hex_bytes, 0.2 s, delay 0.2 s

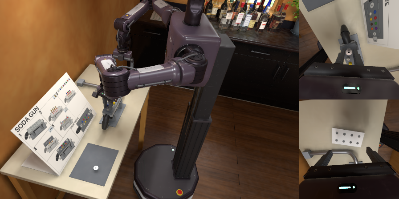R -107 795 1207, 0 100 0, 97 0 -23, 110. L -154 830 868, 0 100 0, -81 0 59, 27. Base. Camera 1812, 6 66 75, 100 -9 0

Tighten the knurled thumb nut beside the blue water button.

8008008008008008000097FF7FD7FF7FB8042B9C20800800800
